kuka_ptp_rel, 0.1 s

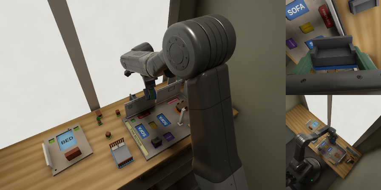R joints 3 40 74 -9 69 -68, 595 -124 185, -5 -14 -99, 93 -36 1, 80. Torso joints 445. Base. Camera 123 221 731, 60 -38 -70, -55 -84 -2

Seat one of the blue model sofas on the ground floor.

PTP_REL {A1 -0.98, A2 -1.53, A3 4.89, A4 -0.46, A5 -3.55, A6 -2.37}
GRIP(71.6)
